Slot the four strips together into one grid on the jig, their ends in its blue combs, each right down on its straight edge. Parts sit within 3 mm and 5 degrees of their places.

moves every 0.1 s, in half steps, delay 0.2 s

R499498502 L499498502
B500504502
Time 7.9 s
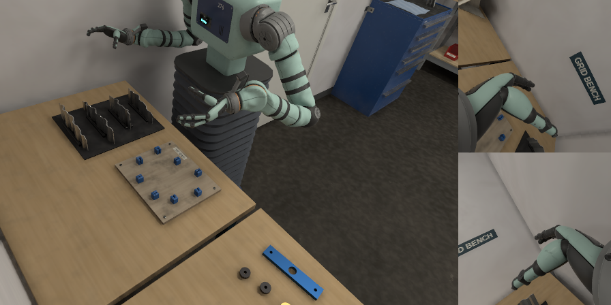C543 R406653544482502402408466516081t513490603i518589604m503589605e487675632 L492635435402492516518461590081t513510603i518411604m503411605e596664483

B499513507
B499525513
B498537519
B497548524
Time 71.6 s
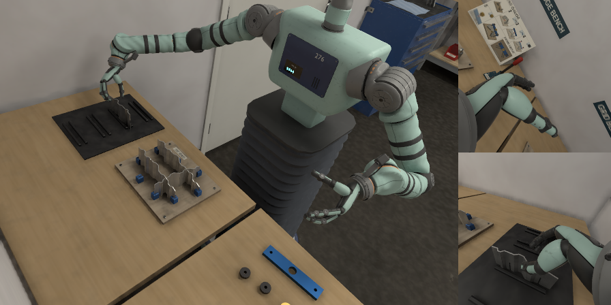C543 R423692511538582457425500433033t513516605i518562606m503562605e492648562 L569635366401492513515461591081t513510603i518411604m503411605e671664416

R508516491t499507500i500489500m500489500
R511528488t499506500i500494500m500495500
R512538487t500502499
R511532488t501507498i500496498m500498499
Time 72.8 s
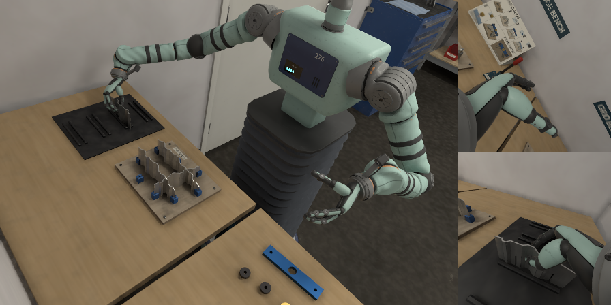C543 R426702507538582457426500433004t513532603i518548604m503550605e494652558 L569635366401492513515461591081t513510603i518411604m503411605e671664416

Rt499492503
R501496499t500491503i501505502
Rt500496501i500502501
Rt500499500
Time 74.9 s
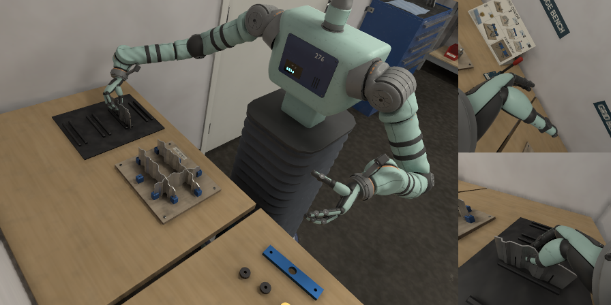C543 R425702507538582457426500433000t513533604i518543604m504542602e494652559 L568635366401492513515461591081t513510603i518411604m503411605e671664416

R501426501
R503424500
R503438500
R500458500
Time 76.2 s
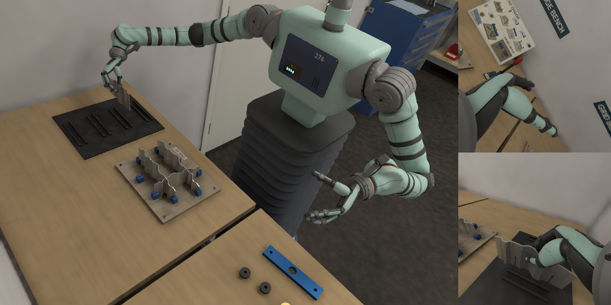C543 R426681507538582457425500434000t513533604i518543604m504542602e494644568 L568635366401492513515461591081t513510603i518411604m503411605e671664416

R538478456501532501500
R542484451500534500500e525500526
R543490450500536500500e521508516
R543494447500536500500e517516505
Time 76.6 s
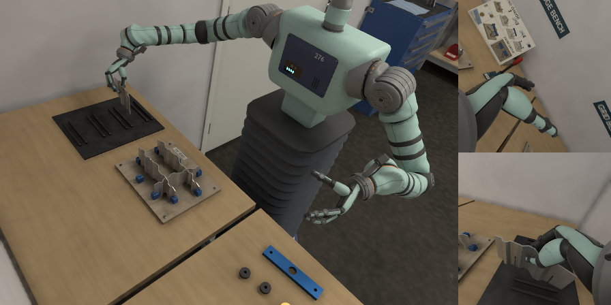C543 R431677500529582451414501449000t513533604i518543604m504542602e498643575 L568635366401492513515461591081t513510603i518411604m503411605e671664416

R543498447499536499500e515530489
R540496447499536501500e517544475
R540498447500536500500e518556460
R542496449500538500500
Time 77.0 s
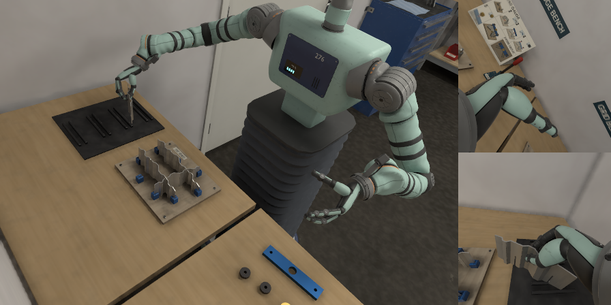C543 R440676488515582446403501475000t513533604i518543604m504541602e502647575 L569635366401492513515461591081t513510603i518411604m503411605e671664416

R540496450500538500500
R539496449500536500500
R540496447501536499500
R540498447503538500500
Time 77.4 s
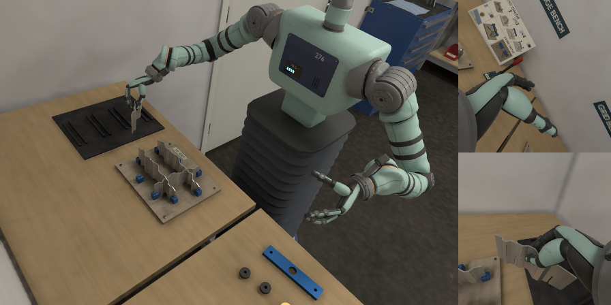C543 R448676477499582443400500503000t513533604i518543604m504541602e507660565 L569635366401492513515461591081t513510603i518411604m503411605e671663416

R541500446503538500500
R541500446501536499500
R541500446501536499500e539532392
R541502446503536500500e542522395
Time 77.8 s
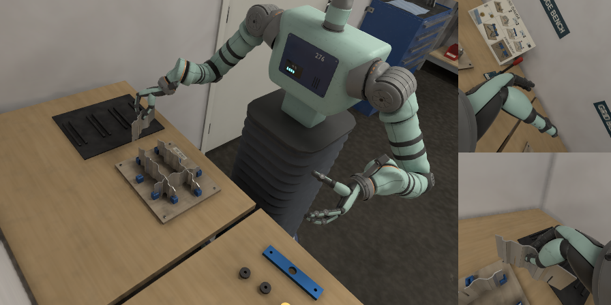C543 R456676465483583446405500531000t513533604i518543604m504541602e512672544 L569635366401492513515461591081t513510603i518411604m503411605e671663416

R540504447503536500500e549514396
R540504447501536499500e551504400
R539504452501534499500e547496410
R534502457501530499500e535490426
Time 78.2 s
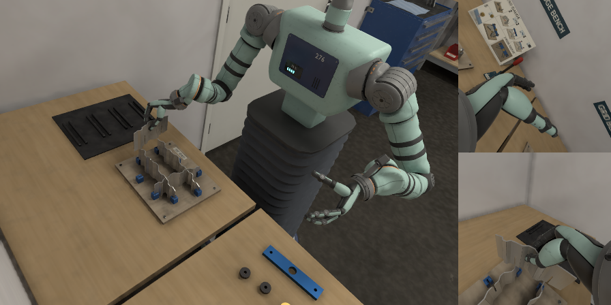C543 R465676454469583454417500555000t513533604i518543604m504541602e522677521 L569635366401492513515461591081t513510603i518411604m503411605e671664416

R524500471500520500500e519490450
R515500484500512500500e509492470
R505498494500506500500e502496486
hold
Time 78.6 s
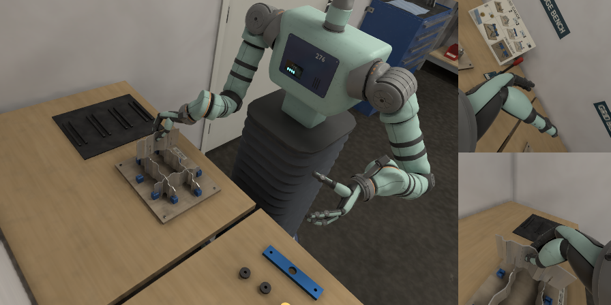C543 R472677444460584462431500572000t513533604i518543604m504541602e530676505 L569635365401492513515461591081t513510603i518411604m503411605e671664416

R500498503
hold
hold
hold
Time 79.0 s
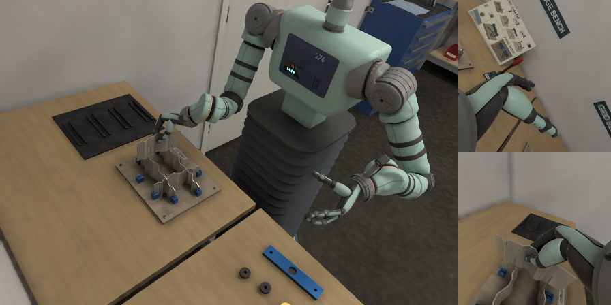C543 R472677443459584463433500574000t513533604i518543604m504541602e530675504 L569635366401492513515461591081t513510603i518411604m503411605e671664416

R499498504
hold
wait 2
R502504504501500499500
R502510504504498498500e489500509
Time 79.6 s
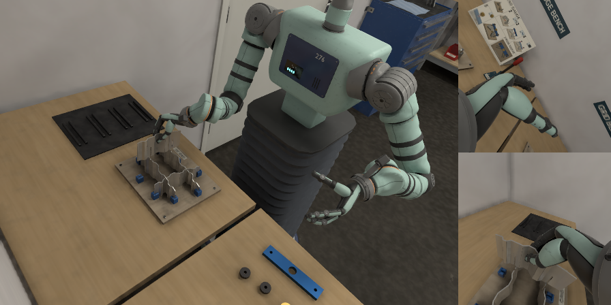C543 R472678443459584463433500574000t513533604i518543604m504541602e530675504 L569635366401492513515461591081t513510603i518411604m503411605e671664416

R500516503504496498500
R499522504503496497500
R499524504
R500522503
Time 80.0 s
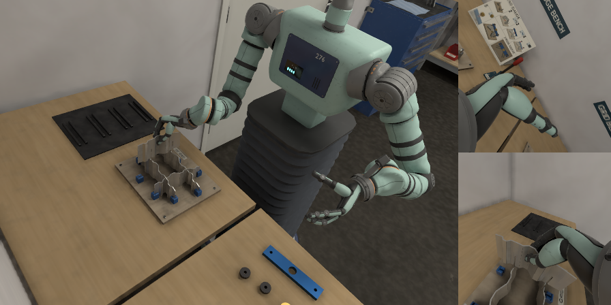C543 R472680443461585464432499573000t513533604i518543603m504541602e529675505 L569635365401492513515461591081t513510603i518411604m503411605e671663416

R500524503
R500524503
R500518503
R500510503
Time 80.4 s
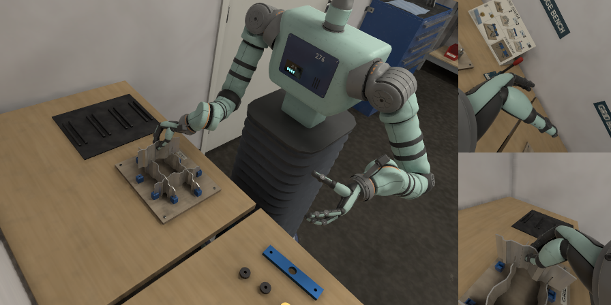C543 R472686444462585465431499573000t513533604i518543603m504541602e528676508 L569635366401492513515461591081t513510603i518411604m503411605e671664416

R500504503
hold
hold
hold
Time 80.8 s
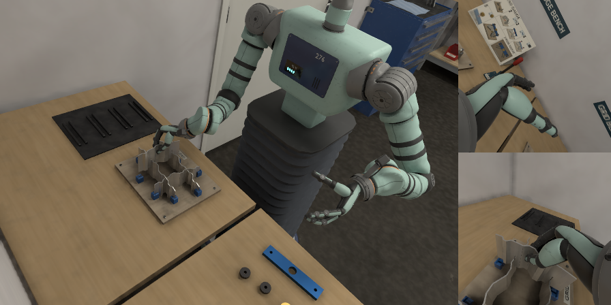C543 R472690444462585465431499573000t513533604i518543603m504541602e528676509 L569635366401492513515461591081t513510603i518411604m503411605e671664416

R501498501
R501502501503498500500
R500506500
R499506501
R500506503
R500508503500500500500
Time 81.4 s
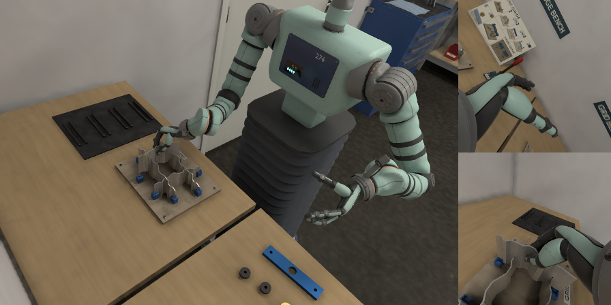C543 R472691443462586466431498572000t513533604i518543603m504541602e528676509 L569635366401492513515461591081t513510603i518411604m503411605e671664416

R500508503
R502506504501500499500e493500505
R500504503503500497500
R499504501503500497500
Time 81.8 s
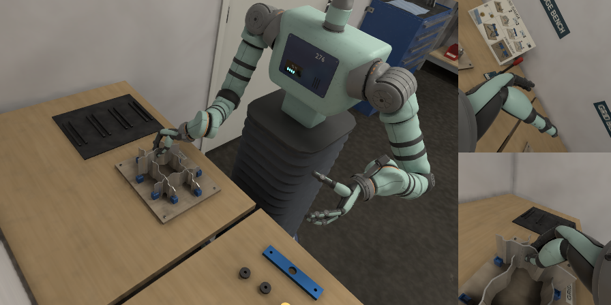C543 R472693443462586466431498572000t513533604i518543603m504541602e528676509 L569635366401492513515461591081t513510603i518411604m503411605e671664416

R497504500503500497500
R497502500504500496500
R497502500
hold
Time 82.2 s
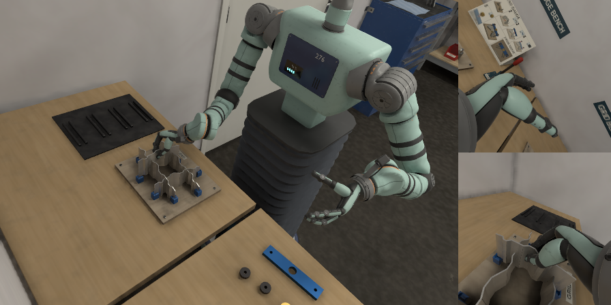C543 R472695443464587468431498572000t513533604i518543603m504541602e527676509 L569635366401492513515461591081t513510603i518411604m503411605e671664416

R499502501499500501500
R500504503496500502500
R502506504494500503500
R503506506496500504500
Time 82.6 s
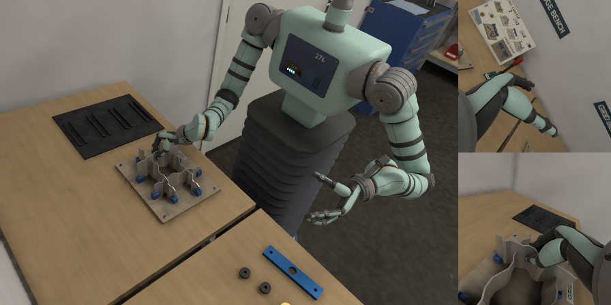C543 R472696443465588469431498572000t513533604i518543603m504541602e526676508 L569635365401492513515461591081t513510603i518411604m503411605e671664416

R503508506497500503500
R502508504497500503500
R502508504
R502508504499500501500
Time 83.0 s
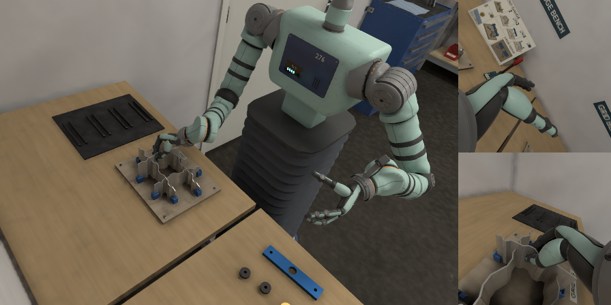C543 R472698443462586466431498572000t513533604i518543603m504541602e527676510 L569635366401492513515461591081t513510603i518411604m503411605e671664416

R502508504
R500508503
hold
hold
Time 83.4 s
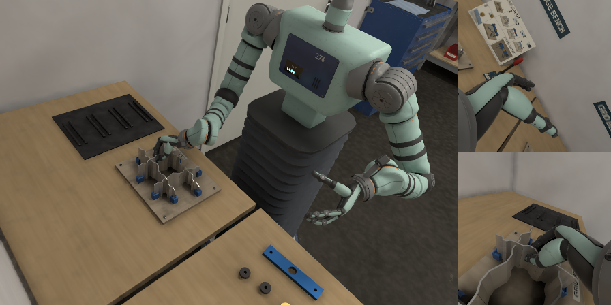C543 R472701443461585466431498572000t513533604i518543603m504541602e527677512 L569635366401492513515461591081t513510603i518411604m503411605e671664416

hold
Rt499503499i500499500m500501500
Rt500501500m500501500
Rt500499500i500501500
Rt500499500m500501500
Rt500499499i500502499m500502500
Rt500498500i500502500m500502500
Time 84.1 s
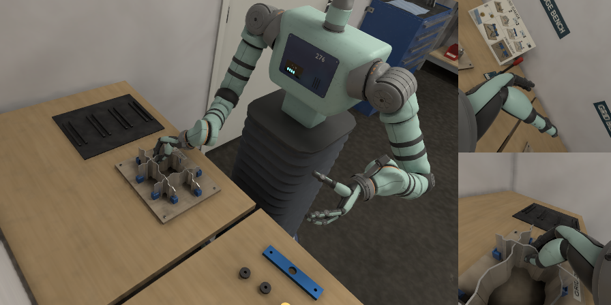C543 R472701443461585465431498572000t513531605i518544604m504542602e527677512 L569635366401492513515461591081t513510603i518411604m503411605e671664416

Rt500494500i500506501m500506501
Rt500489500i500513501m500513502
Rt500485500i500518502m500519503
Rt499487500m499516502
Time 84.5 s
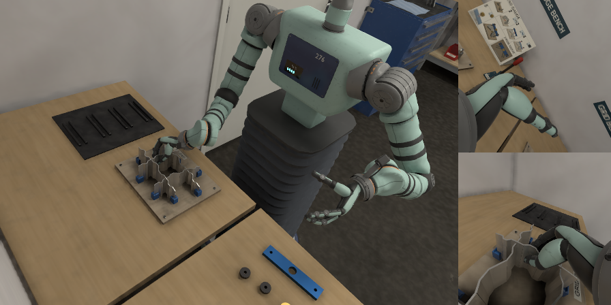C543 R472701443461586466431498572005t513529604i518547604m504545602e527677512 L569635366401492513515461591081t513510603i518411604m503411605e671664416

Ri500509500
hold
Rt500499500
hold
